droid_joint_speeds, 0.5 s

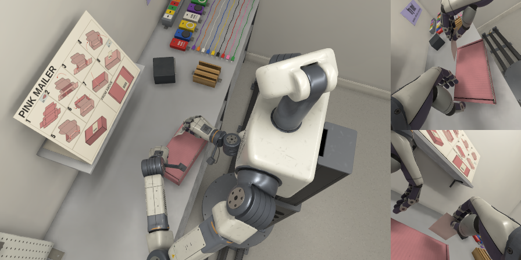R joints -28 10 -42 119 -87 -57 81, 367 -95 950, 64 -17 -75, 72 -20 67, 0, tips 15 42 123, 20 53 124, 4 53 124, -12 50 121, -27 52 109. L joints 36 40 -68 110 55 -58 -13, 407 66 903, -3 9 -100, -28 96 9, 51, tips 15 -14 124, 21 -80 126, 4 -79 125, -13 -81 122, -28 -83 109. Torso joints 842. Base. Camera 164 412 2122, 13 -40 -91, -94 -33 1

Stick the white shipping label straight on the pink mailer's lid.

[0.15, -0.03, -0.18, -0.17, -0.07, -0.16, 0.08, 1.00, 0.000, 0.000, 0.000, 0.000, 0.000, 0.000, 0.000, 0.000, 0.000, 0.000, 0.000, 0.000, 0.000, 0.000, 0.000, 0.00, 0.00, 0.00, 0.00, 0.00, 0.00, 0.00, 0.48, 0.000, 0.000, 0.000, 0.000, 0.000, 0.000, 0.000, 0.000, 0.000, 0.000, 0.000, 0.000, 0.000, 0.000, 0.000, 0.001, 0.000, 0.000, 0.000]
